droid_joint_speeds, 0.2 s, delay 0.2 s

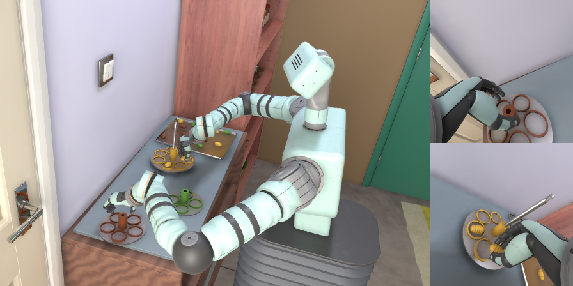R joints 65 50 -62 117 90 -138 163, 486 -181 77, 0 0 -100, 77 -64 0, 16, tips 13 25 104, 18 52 106, 3 54 106. L joints 54 67 -53 111 62 -66 102, 551 209 86, 7 -36 -93, -98 -21 0, 45, tips 13 -10 104, 18 -68 106, 4 -68 105. Torso joints 223. Base. Camera 94 1142 948, 18 -85 -50, -95 -27 12

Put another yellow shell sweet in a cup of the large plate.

[0.14, -0.31, 0.13, -0.97, -0.24, 0.28, -0.39, 0.98, 0.001, -0.004, 0.005, 0.000, 0.000, 0.000, 0.000, 0.000, 0.000, 0.00, 0.00, 0.00, 0.01, 0.00, -0.01, 0.01, 0.44, 0.000, 0.000, 0.000, 0.000, 0.000, 0.000, 0.000, 0.000, 0.000, 0.000, 0.000, 0.000, 0.00]
